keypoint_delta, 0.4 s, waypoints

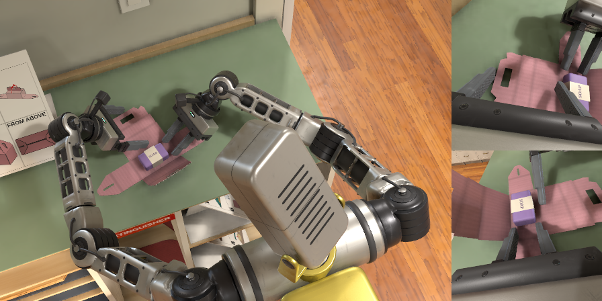R -173 1565 774, -64 63 -44, -57 -1 82, 33. L -277 1558 821, 60 70 38, 57 -4 -82, 110. Base. Camera 2481, -2 90 43, 100 2 0

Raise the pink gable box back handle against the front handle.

R500510500504505501504505501 L498501504503496494504505494 B500500500
